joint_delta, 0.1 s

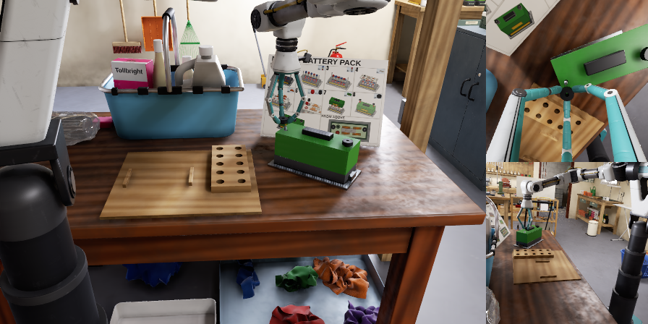R joints 56 78 -73 90 82 -74 -156, 470 -607 158, 0 -1 -100, -98 21 0, 24, tips 0 -18 198, 16 9 199, -16 9 199. Torso joints 479. Base. Camera -524 -159 596, 84 -27 -47, -31 -95 0

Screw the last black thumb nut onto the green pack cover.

R501488501472507500481485t500512496i484490494m517490493 B500500500
